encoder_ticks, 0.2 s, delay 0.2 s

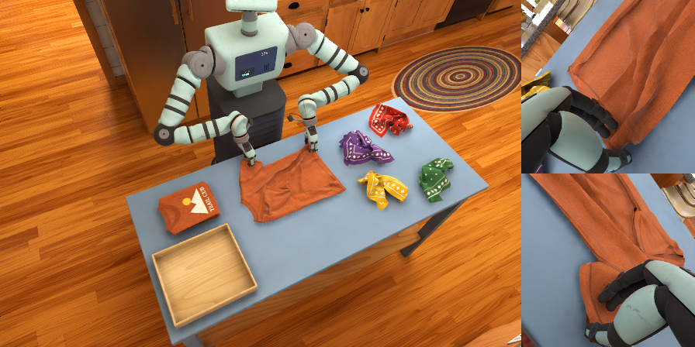R joints 38 53 -62 136 58 -105 106, 326 -142 862, -16 -3 -99, 97 17 -17, 26, tips 12 20 104, 18 58 105, 3 58 105. L joints 50 54 -75 131 51 -101 122, 374 142 860, -4 0 -100, -100 0 4, 25, tips 13 -20 104, 18 -58 105, 3 -58 105. Torso joints 284. Base. Camera 1168 -522 2098, -50 27 -82, 43 90 3
2475,2653,1338,3601,2713,859,3250,26,12,20,104,18,58,105,3,58,105,2616,2663,1196,3539,2634,901,3434,25,13,-20,104,18,-58,105,3,-58,105,284,0,0,2048

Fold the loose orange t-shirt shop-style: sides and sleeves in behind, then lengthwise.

2479,2656,1340,3607,2723,851,3256,25,12,20,104,18,58,106,4,59,105,2617,2664,1198,3547,2640,892,3440,27,13,-19,105,18,-59,105,3,-58,105,284,0,0,2048
